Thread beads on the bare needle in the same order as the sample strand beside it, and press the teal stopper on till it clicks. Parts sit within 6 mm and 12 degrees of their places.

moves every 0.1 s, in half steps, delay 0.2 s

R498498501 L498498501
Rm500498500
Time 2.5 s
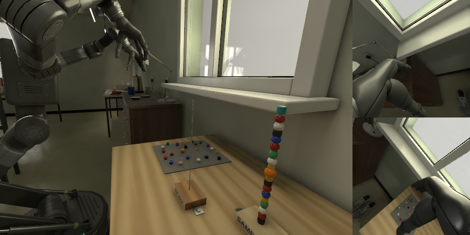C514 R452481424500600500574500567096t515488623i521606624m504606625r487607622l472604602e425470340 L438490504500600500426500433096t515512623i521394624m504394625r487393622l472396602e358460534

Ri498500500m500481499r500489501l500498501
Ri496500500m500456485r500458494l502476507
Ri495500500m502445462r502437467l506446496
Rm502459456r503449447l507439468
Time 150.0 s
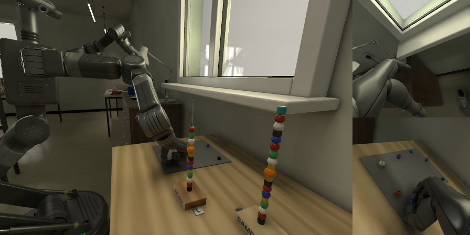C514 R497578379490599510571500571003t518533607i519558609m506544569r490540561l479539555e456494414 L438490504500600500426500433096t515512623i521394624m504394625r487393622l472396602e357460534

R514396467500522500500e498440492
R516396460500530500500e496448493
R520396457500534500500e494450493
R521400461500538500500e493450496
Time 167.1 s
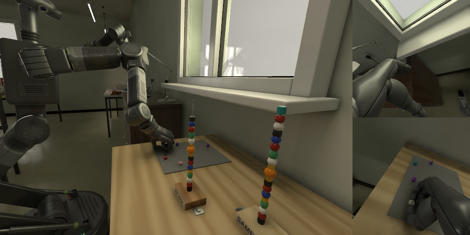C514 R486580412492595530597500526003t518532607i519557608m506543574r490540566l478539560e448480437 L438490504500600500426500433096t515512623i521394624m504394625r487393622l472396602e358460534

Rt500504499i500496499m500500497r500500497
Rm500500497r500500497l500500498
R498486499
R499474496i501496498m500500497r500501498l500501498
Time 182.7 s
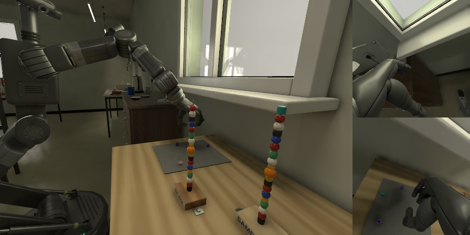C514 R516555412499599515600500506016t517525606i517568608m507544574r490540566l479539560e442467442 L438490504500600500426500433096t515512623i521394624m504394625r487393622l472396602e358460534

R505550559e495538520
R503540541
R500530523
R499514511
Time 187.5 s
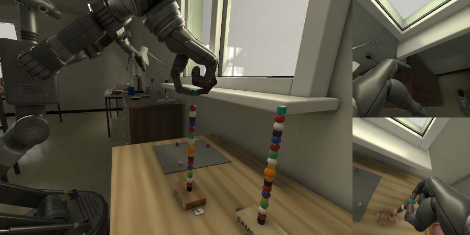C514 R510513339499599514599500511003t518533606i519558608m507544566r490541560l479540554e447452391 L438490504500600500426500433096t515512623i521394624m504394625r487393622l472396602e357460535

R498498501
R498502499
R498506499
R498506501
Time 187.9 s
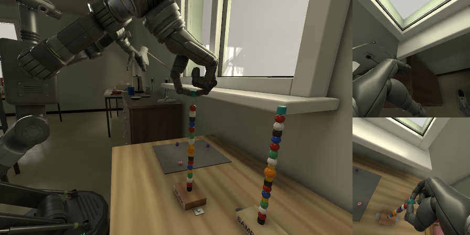C514 R510513339499599514599500511003t518533606i519558608m507544566r490541560l479540554e447453391 L438490504500600500426500433096t515512623i521394624m504394625r487393622l472396602e357460535

R496506501
R496508501
R496510501
R498510501
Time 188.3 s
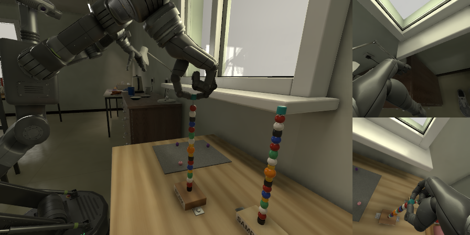C514 R510515339499599514599500511003t518533606i519558608m507544566r490541560l479540554e448453391 L438490504500600500426500433096t515512623i521394624m504394625r487393622l472396602e357460535

hold
hold
hold
Rt500501500i500497499
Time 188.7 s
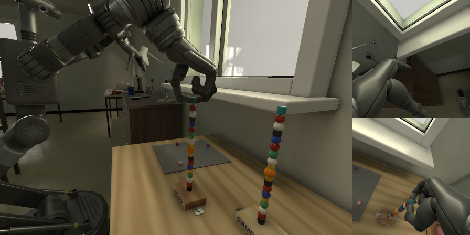C514 R511517339499599514599500511003t518533606i519558608m507544566r490541560l479540554e448454391 L438490504500600500426500433096t515512623i521394624m504394625r487393622l472396602e357460535

Rt500499500i500499500
R496498499i500501500
Rt500498500i500502500
Rt500498500i500503500
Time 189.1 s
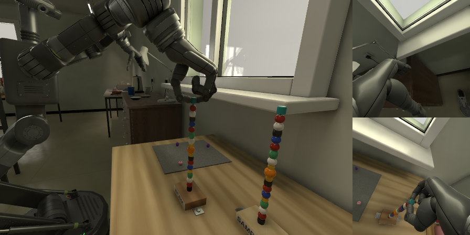C514 R511517339499599514599500511004t518532607i518558609m507544566r490541560l479540554e448454391 L438490504500600500426500433096t515512623i521394624m504394625r487393622l472396602e357460535

Rt500497500i500503499
Rt500496500i499506500m500500503r500500502l500500502
Rt500498500i499505500m500500505r500499504l500499504
Rm500500506r500499505
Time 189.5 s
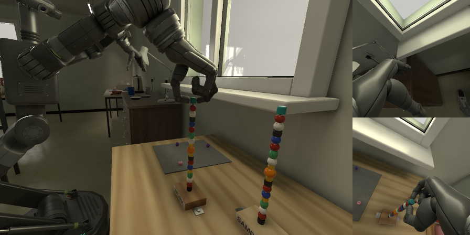C514 R510517339499599514599500511008t518530606i518561608m507544566r490541560l479540554e448454391 L438490504500600500426500433096t515512623i521394624m504394625r487393622l472396602e357460535

Rr500499503
R496490501496500499500m500500503r500500502l500500502
R496480501491500496500e495488514
R499474502486500495500e495486520
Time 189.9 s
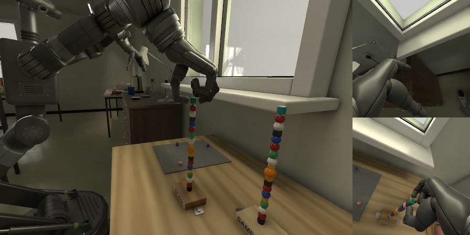C514 R510517339499599514599500511012t518528606i517566608m507544573r491540565l478539558e448454391 L438490504500600500426500433096t515512623i521394624m504394625r487393622l472396602e357460535

R505474503484500494500
R511480503484500494500
R516486504484502494500
R516494504488502495500
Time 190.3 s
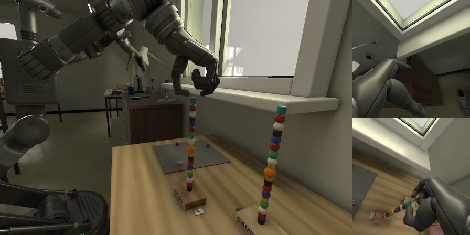C514 R511513339502600504599497511012t518528606i517566608m507544574r491540565l478539559e447452395 L438490504500600500426500433096t515512623i521394624m504394625r487393622l472396602e357460535

R511500501493500498500
R504504499
R500504500
R498504501
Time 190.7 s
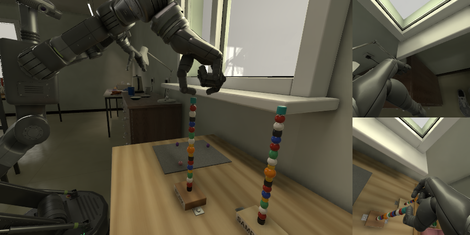C514 R515512339505600497599496511012t518528606i517566608m507544574r491540565l478539559e448452399 L438490504500600500426500433096t515512623i521394624m504394625r487393622l472396602e357460535

R496504501
R496506501
R496506501
R496508501
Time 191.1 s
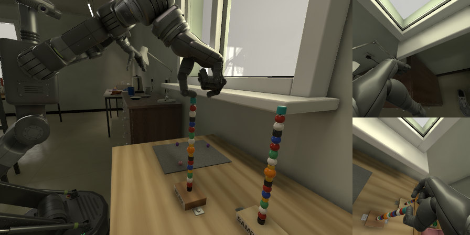C514 R515514339505600497599496511012t518528606i517566608m507544574r491540565l478539559e448453399 L438490504500600500426500433096t515512623i521394624m504394625r487393622l472396602e357460535

R498510501
R498510499
hold
R500510500t501498503
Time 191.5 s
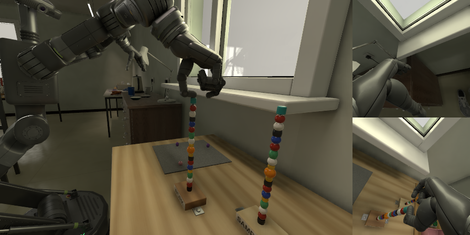C514 R515514339505600497599496511010t517529605i517566608m507544574r491540565l478539559e448454399 L438490504500600500426500433096t515512623i521394624m504394625r487393622l472396602e358460534

hold
Rt501497504
hold
R500514500
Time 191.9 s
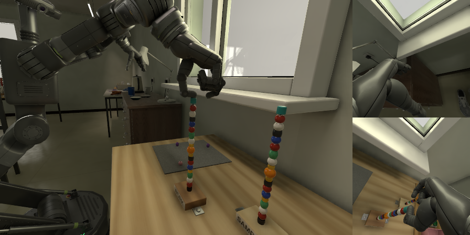C514 R515514339505600497599496511010t517530605i517566608m507544574r491540565l478539559e448454399 L438490504500600500426500433096t515512623i521394624m504394625r487393622l472396602e358460534

R498518499t502497504
R498520499
R500520500t502496505
R500520500
hold
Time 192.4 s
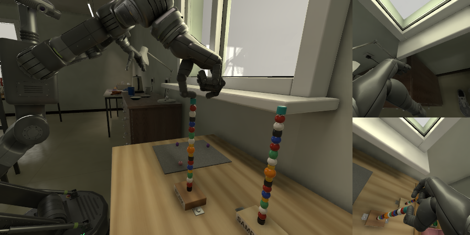C514 R514514339505600497599496511010t517530605i517566608m507544574r491540565l478539559e449454398 L438490504500600500426500433096t515512623i521394624m504394625r487393622l472396602e358460534

Rt502495506
hold
R499512498t503495506
R499498498t503494506
R498488499t503494506
R494486500
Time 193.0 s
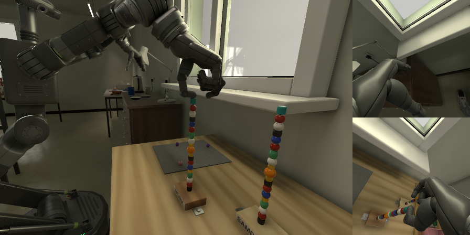C514 R515514339504600496599496511010t517529606i517566608m507544574r491540565l478539559e449454398 L438490504500600500426500433096t515512623i521394624m504394625r487393622l472396602e358460534

R484488500e492486502
R473492501t500498501e492484500
R473500499t499500499
R479510499t498503496
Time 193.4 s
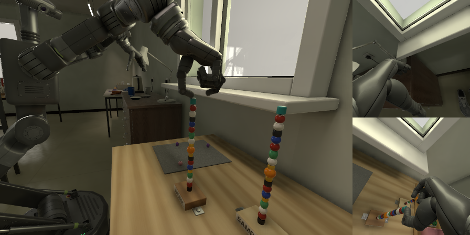C514 R514512339504600497599496511016t520524611i517566608m507544574r491540565l478539559e448453399 L438490504500600500426500433096t515512623i521394624m504394625r487393622l472396602e358460534

R489516499t498504496
R494518500t499503497
R496514499
hold
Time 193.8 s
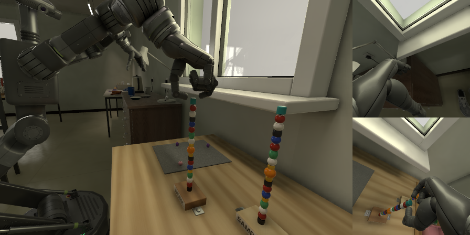C514 R510515339505600497599496511013t517527608i517566608m507544574r491540565l478539559e447451400 L438490504500600500426500433096t515512623i521394624m504394625r487393622l472396602e357460535

hold
hold
R498498501t500504500i501494500
hold
Ri501494500
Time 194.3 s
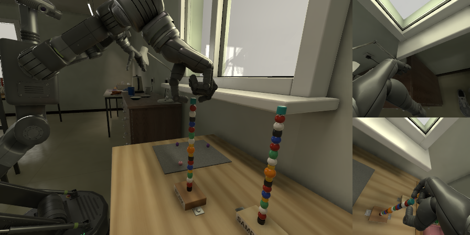C514 R510517338505600497599496511012t517528607i517566608m507544574r491540565l478539559e447452399 L438490504500600500426500433096t515512623i521394624m504394625r487393622l472396602e357460535

Rt500502499i500494499
Rt500502500i500494500
Rt500502500i500500499
Rt500500499i500498498
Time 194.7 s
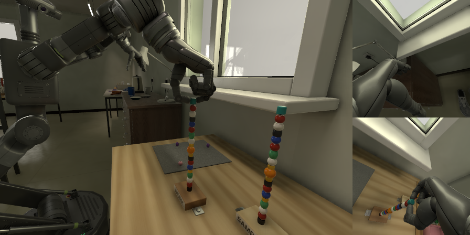C514 R510517339505600497599496511004t517532607i518559609m507544574r491540565l478539559e448452399 L438490504500600500426500433096t515512623i521394624m504394625r487393622l472396602e357460535

Rt501501498i501496497m500500498r499500498l501500498
R496496499m500500497r500500497
R496492499t500502499m500500497l501500497
Rm500500497r500500497
Rm500500497l500500498
Rm500500497r500501498l500500498
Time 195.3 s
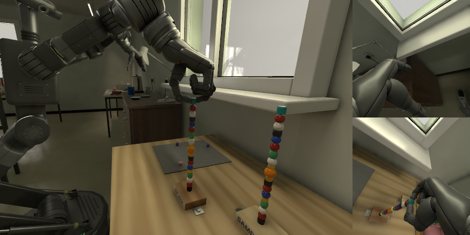C514 R510517338504600497599496511003t518533606i518558608m507544571r490540563l479540557e448452399 L438490504500600500426500433096t515512623i521394624m504394625r487393622l472396602e357460535

Rm500500497r500501498
R496494501l500501498
hold
hold
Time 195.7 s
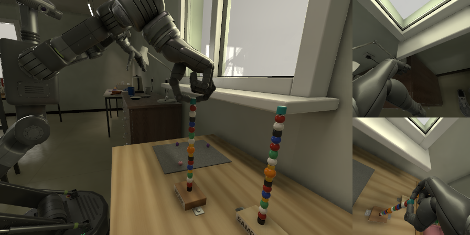C514 R510516338504600497599496511003t518533606i518558608m507544568r490541560l479540555e447452399 L438490504500600500426500433096t515512623i521394624m504394625r487393622l472396602e357460535

Ri500498499
Rt501500500i500499500l500499501
Rt500499500i500501500
Rt500498500i500502499
Rt500497500i500502499
Rt500497500i500503499
Rt499492500i499509500m500500503r500500502l500500502
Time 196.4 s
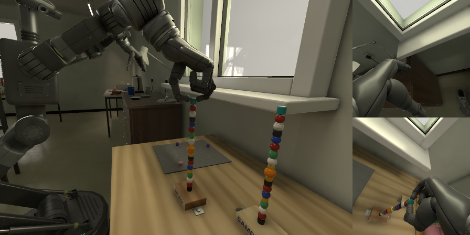C514 R510516338505600497599496511005t518532606i518560608m507544567r490541559l478540554e447452400 L438490504500600500426500433096t515512623i521394624m504394625r487393622l472396602e357460535

Rt498488501i498513500m500500505r500501503
Rt497486505i497516502m499500506r500500504
R496496501t497484512i498517510l500500502
Rt499485515i499513515m500500503
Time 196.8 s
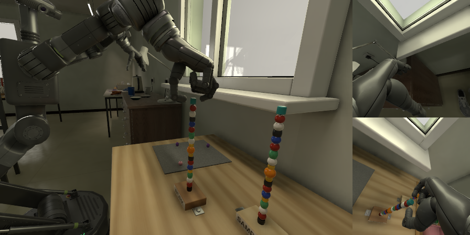C514 R510516338505600497599496511018t517524606i517569608m507544569r490541561l478540556e447452399 L438490504500600500426500433096t515512623i521394624m504394625r487393622l472396602e357460535

Rt500490511r500500502
Ri500504506m500500501l501500502
hold
R498490499r500499501
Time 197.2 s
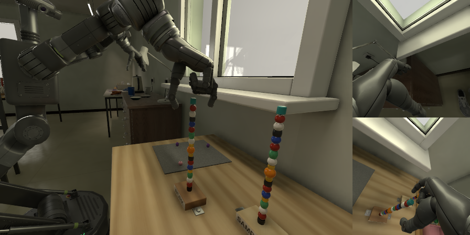C514 R510516339505600497599496511046t515505623i515588623m506544574r490541565l478539558e447452400 L438490504500600500426500433096t515512623i521394624m504394625r487393622l472396602e357460535

R498480499
R490462503t500499500
R478442510
R460430519
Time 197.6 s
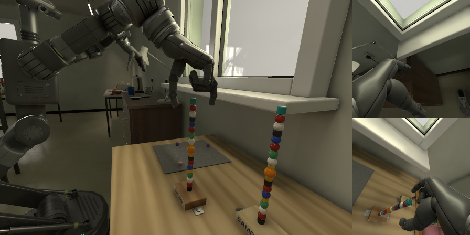C514 R510514338505600497599496511047t515505623i515590624m506544574r491540566l479539559e447451400 L438490504500600500426500433096t515512623i521394624m504394625r487393622l472396602e357460535

R439430529e469452537
R426438534
R424450533
R437466527
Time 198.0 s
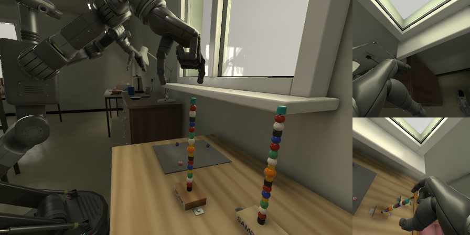C514 R501501343505600497599495510048t515504623i515590624m506544574r491540566l479539559e443444405 L438490504500600500426500433096t515512623i521394624m504394625r487393622l472396602e357460535

R459480517
R479492508
R492496502
hold
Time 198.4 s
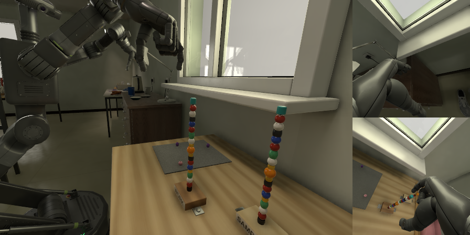C514 R491495348505600497599495510048t515504623i515590624m506544574r491540566l479539559e437438413 L438490504500600500426500433096t515512623i521394624m504394625r487393622l472396602e358460534

R496496501
hold
hold
hold
hold
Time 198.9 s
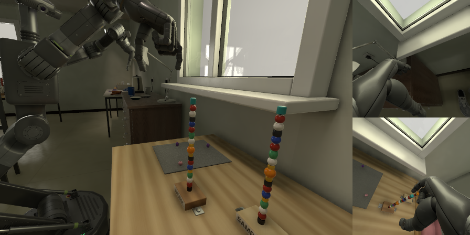C514 R490495348505600497599496511048t515504623i515590624m506544574r491540566l479539559e437438414 L438490504500600500426500433096t515512623i521394624m504394625r487393622l472396602e357460534

hold
hold
hold
hold
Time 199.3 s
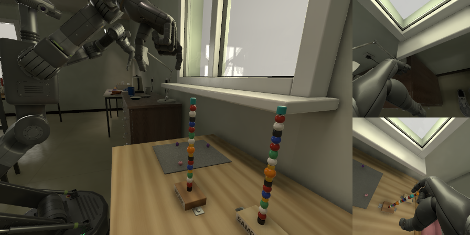C514 R490495348505600497599496511048t515504623i515590624m506544574r491540566l479539559e437438414 L438490504500600500426500433096t515512623i521394624m504394625r487393622l472396602e357460534

hold
hold
hold
hold
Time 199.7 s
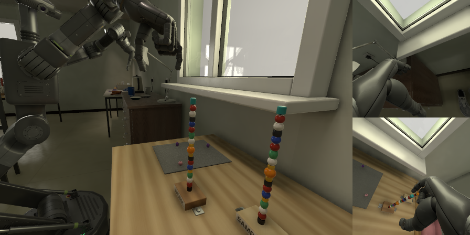C514 R490495348505600497599496511048t515504623i515590624m506544574r491540566l479539559e437438414 L438490504500600500426500433096t515512623i521394624m504394625r487393622l472396602e357460534

done
